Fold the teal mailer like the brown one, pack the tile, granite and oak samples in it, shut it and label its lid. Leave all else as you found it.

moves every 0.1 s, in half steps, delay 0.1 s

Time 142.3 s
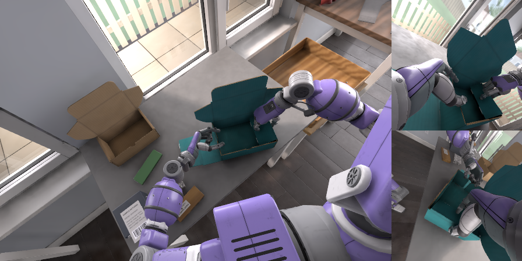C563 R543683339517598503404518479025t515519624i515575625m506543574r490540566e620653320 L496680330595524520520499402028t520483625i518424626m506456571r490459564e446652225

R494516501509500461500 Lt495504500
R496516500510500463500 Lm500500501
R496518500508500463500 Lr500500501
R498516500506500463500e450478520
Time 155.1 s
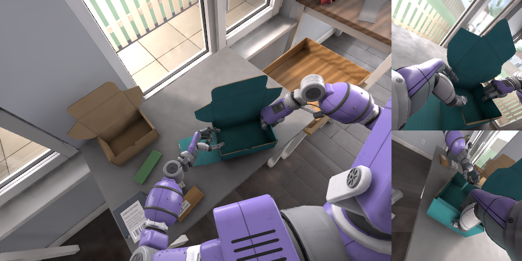C563 R546686340495600501402495479000t516536624i517553623m507546561r490543556e634655313 L496680329595524520521499402029t520484625i517423626m506456573r490460565e446652225

R504538500
hold
hold
R504540500t503533484i504478488
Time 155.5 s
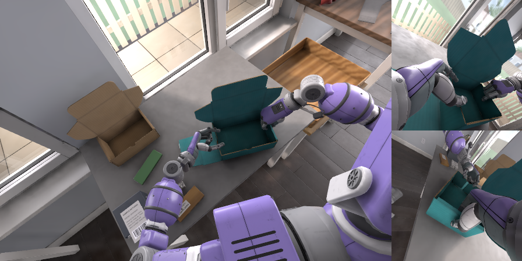C563 R546686340495600501402495479000t516535624i517553623m507546560r490543556e634655313 L496680329595524520521499402029t520484625i517423626m506456573r490460565e447652225

R506542499t503530486i504481490
R506544499t502528488i503484491
Rt502526489i503485492
Rt502525490i503487493
Rt502524491i503488495
Rt502523491i502488495
Ri499489495
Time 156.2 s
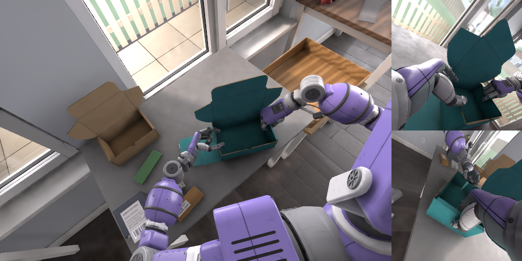C563 R546686340495600502402495479000t516534624i520553623m507546560r490543556e634655313 L496680329595524520521499402029t520484625i517422626m506456573r490460565e446652225

R506542499i499488494
R506534499494502497500t501524491i501488494
R506522499495502495500
R504514500497500490500
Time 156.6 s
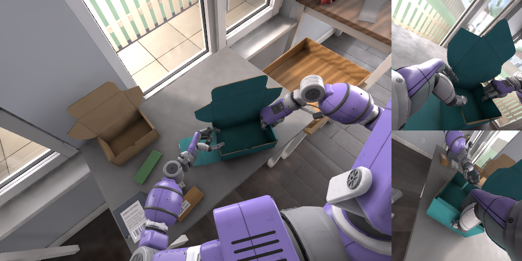C563 R546686340496600502402496479000t516535624i517553623m507546560r490543556e633655314 L496680329595524520521499402029t520484625i517422626m506456573r490460565e446652225

R502508500499500488500
R500506500498500484500
R498508498500500484500t502521492i503484493
R498514498
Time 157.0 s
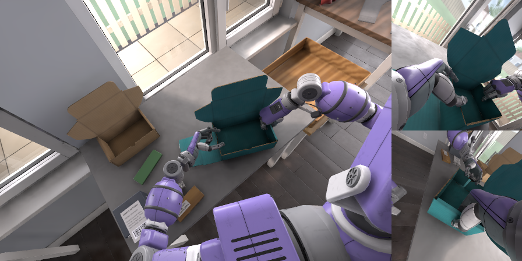C563 R546686340506600501402506479000t515537624i516556623m507546561r490543556e630653317 L497680330595524520520499402029t520484625i517423626m506456573r490460565e446652225

R500520500
R500526500500500498500
R502532500
R502536500t502522491i502486494
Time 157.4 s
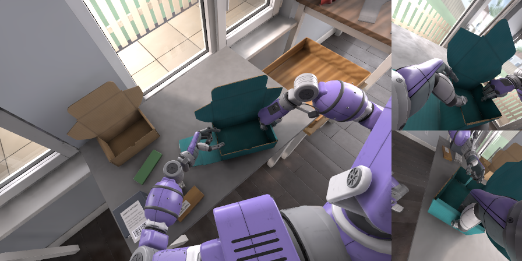C563 R546686340508600503403508479000t515536624i517554623m507546560r490543556e630653317 L497680329595524520521499402029t520484625i517423626m506456573r490460565e446652225

R502538500
hold
R504538500
hold
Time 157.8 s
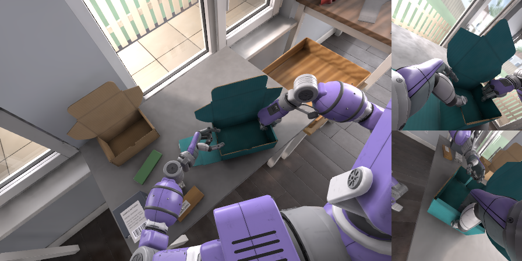C563 R546687340508600504403508479000t516536624i517553622m507545559r490543556e629653317 L496680329595524520521499402030t520484625i517422626m506456573r490460565e447652225

hold
hold
R504538500
R504540500496500496500t502521492i502489496
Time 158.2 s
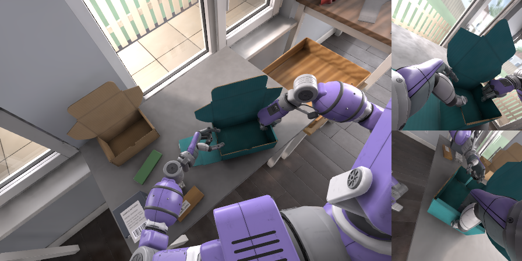C563 R546687340508600504403509479000t516535624i517553622m507545559r490543556e629653317 L496680329595524520521499402030t520484625i517422626m506456573r490460565e446652225

R502542500497500492500t502520492i502490496
R502542500498500486500t502519493i502491497
R502540500500502484500i501492497
R504538500500502482500t501519493
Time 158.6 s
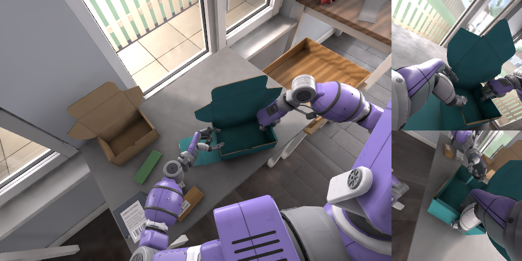C563 R546688340512599504403512479000t516535624i517553622m507545559r490543556e628653318 L496680329595524520521499402030t520484625i517422626m506456573r490460565e446652225

R504536500500500484500i501493497
R502534500498500484500t501518494
Ri501494498
R506528501497500494500
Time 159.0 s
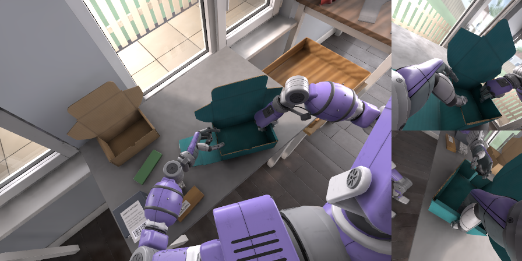C563 R545689340523597506405524480000t515533624i517552621m507546559r490543556e623652320 L496680329595524520520499402030t520484625i517422626m506456573r490460565e446652225

hold
hold
R506510499t501510497i501497499m500500501 L506512503
R506498499t500499500i500499500 L515510504
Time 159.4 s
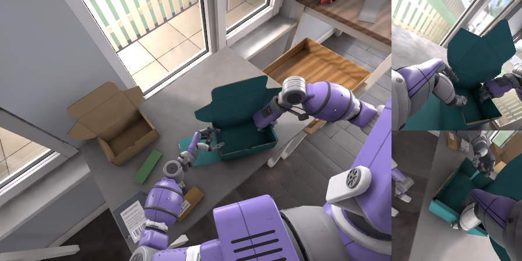C563 R545689340524597506405525480001t515533624i517552622m507546560r490543556e623652320 L496680329595524520521499402030t520484625i517423626m506456573r490460565e446652226

R506490501496500502500i500501500 L519508504
R506482501499500506500t500498500 L516502502
R504468502497500510500t500498500i500500499m500500499 L510486501
R504456500496500517500t500496500i500500499m500499500 L500472498500502500500
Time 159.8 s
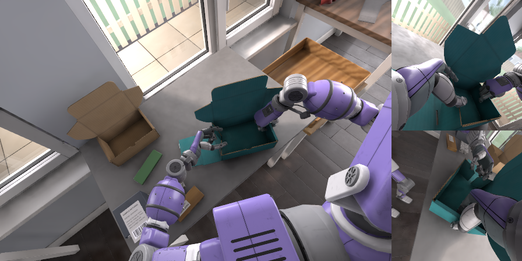C563 R546686340522597505405523480004t515532624i517556623m507546561r490543556e625651320 L500680330595524519521498402033t517486625i516420626m506456573r490460565e446651226

R504444502494500521500t500492500i499511502m500501503r500498504 L477470491505510507500
R504442500495500523500i498513503m500497507r500499505 L455478479512518517500t500502500i500498500m500500502r500500501
R502460500m500496507r500499505 L445488474514522520500
Rm499499506r500499506 L462494482512516513500m500500501
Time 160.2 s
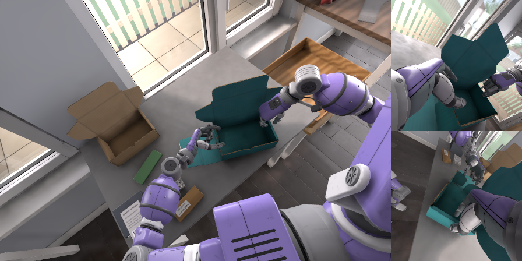C563 R546676340510600502403510479015t515525624i516565624m507545564r490541559e628650320 L495675328595529515514503401035t515488625i515419626m506456573r490460565e443648225

R498500500500500500500i500502500m499500506r500499505
Rm500501504
R500502500i500501500
R500500500m500500502r500500501 L500500500500500500500
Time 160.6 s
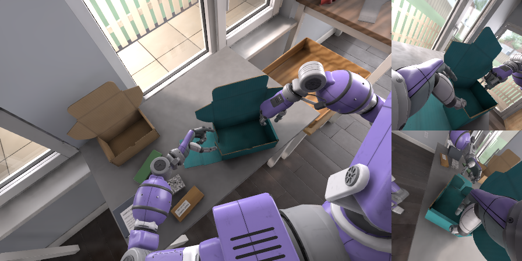C563 R546674340507600502402508479018t515523624i515570625m506543572r490540565e629649320 L491674326594534510507508401037t515489625i515417626m506456574r490460566e443647225

R502500500m500500502 L487498493502504504500
R502502500500500502500 L470494487507512511500
L460492483512516515500
R502502500 L458492483512516515500
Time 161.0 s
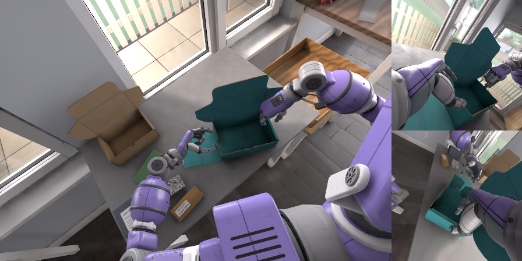C563 R546674340507600502402507479018t515523624i515570625m507543574r490540566e629649320 L488674324593537507503511401037t515489625i515417626m506456574r490460566e442646225

L468494486507512511500
hold
L498500498500502502500
hold
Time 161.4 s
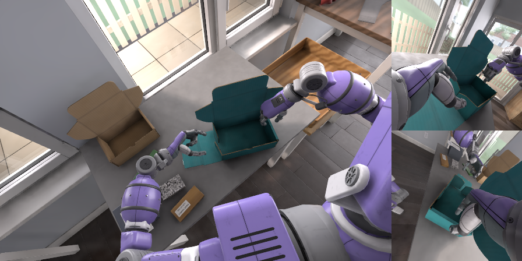C563 R547674340507600502402507479018t515523624i515570625m507543574r490540566e629649320 L481673321590544502494516402037t515489625i515417626m506456574r490460566e441644225

hold
hold
hold
R502500498
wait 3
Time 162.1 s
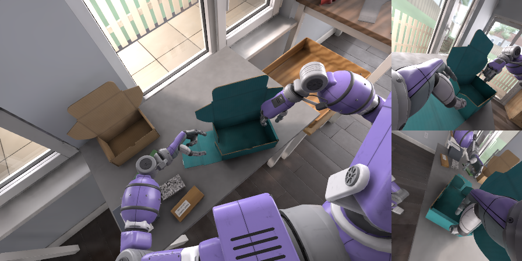C563 R547674340507600502402507479018t515523624i515570625m507543574r490540566e630649320 L482673321590544502494516402037t515489625i515417626m506456574r490460566e441644225

hold
Lt500504500i500495500
Lt500511500i500487500
Lt500518500i500481499
Lt500519499i501483498
Lt500512498
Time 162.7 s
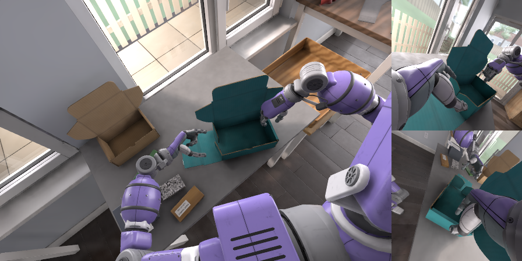C563 R547674340507600502402507479018t515523624i515570625m507543574r490540566e630649320 L482673321590544502494516402061t515504625i515400625m506456574r490460566e441644225

hold
Li500499500
hold
Rt500504500i500498500 L496502500502504502500t500497501i499509502
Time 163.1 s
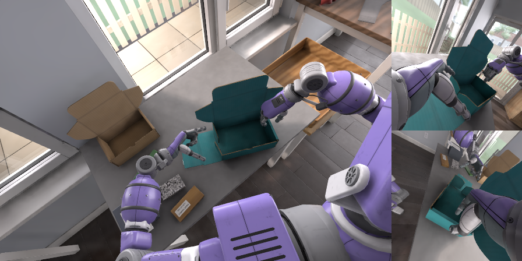C563 R547674340507600502402507479018t515523624i515570625m507543574r490540566e630649320 L482673321590544502494516402072t515512623i516394624m506456574r490460566e441644225

Rt500510500i500492500 L490504499509512511500t500491501i499512501
Rt500512500i500490500 L484506500514520518500t500489501i500512500
Rt500507500i501489500 L482508500517524522500t500488500i500507498
R492502499t501507498i501494498m500500499r500500499 L482510500517524522500t500490497i500508490
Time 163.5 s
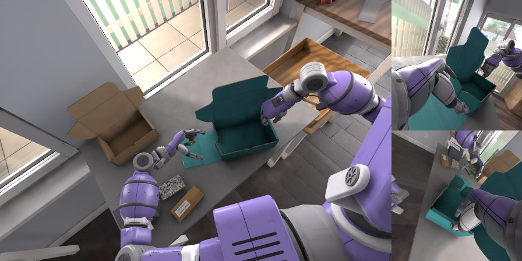C563 R547674340507600502402507479004t515533624i515562625m507543574r490540566e630649320 L479674321586552497483522404054t515502624i515409625m506456574r490460566e441644228

R473502495t500499500i500500501m499500500r500499500 L482510500517526522500t500489490i501511483
R455506491t500502500i500498500 L482508500517524522500t501488486i501506491
R453516491498500502500t502514495i503485495m500500498r500500498 L482508500517524522500t501487496i501506502m500500498r500500499
R461528495t500501500i500498500m501500500r500501500 L482508498517524522500t500501497i500500497m499500500r500501500
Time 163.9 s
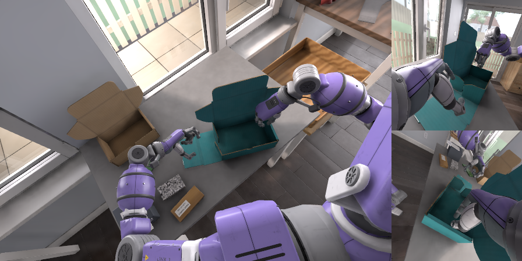C563 R541675339507600502402507479000t515537624i516557625m506543574r490540566e626650321 L475676321575565490463529412033t516486613i516420613m506456574r490460566e441645234

R473542495498500502500t500505498i500495498m501500500r500501500 L482508498517526524500t500499497i500502498m499500500r500501500
R484550498t499495502i498505502m500500499r500500499 L484508498517526522500t500491493i501509496m500500498r500500498
R492558497t500501500i500499500m499500500r500500501 L484510498517526522500t500500495i500499497m501500500r500499500
R498558498t500497501i500504501r500500501 L484510498517524522500t500499500i500502498m501500500r500499500
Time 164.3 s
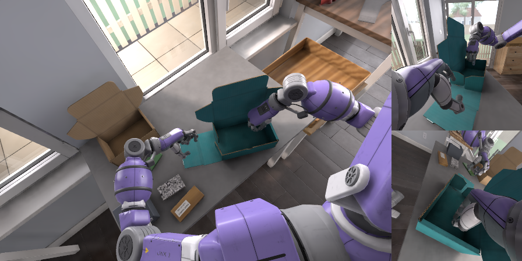C563 R536684338506600500402506479000t515538623i516555625m507543573r490540565e621654319 L471679320561578486442531424022t516479609i516427611m506456573r490460565e441645239

R502550500m500500502 L482508498517524522500t500504499i500498498m500500501r500500501
R502542500t500498501 L484510498519524522500t500503499i500496499m500500501r500500501
R500532500 L486512498517524522500e495488513
R500524500i499500500 L486512498517524524500t500502500i499497500
